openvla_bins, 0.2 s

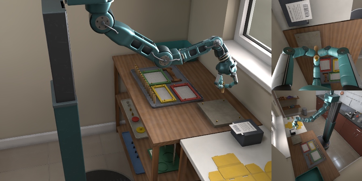R 446 -16 1592, 0 86 52, -92 -21 34, 8, tips 0 -13 135, 11 6 136, -11 6 136. Base. Camera 1056, 0 -85 -52

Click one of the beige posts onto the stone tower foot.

128 141 137 128 128 128 12 128 128 128 128 128 128 128 128 128 128 128 128
